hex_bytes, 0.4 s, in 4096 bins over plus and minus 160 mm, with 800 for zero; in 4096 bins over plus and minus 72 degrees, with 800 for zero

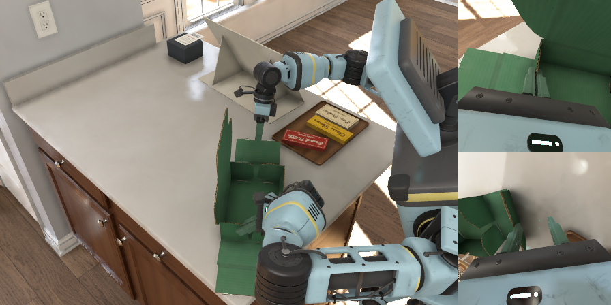R 94 907 1108, -10 96 -27, 10 28 95, 52. L 29 918 725, -73 68 9, 12 0 99, 2. Base. Camera 969, 0 66 75, 100 0 0

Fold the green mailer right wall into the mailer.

80E68E8809B785E7C981B800800800800800800FFF802804800
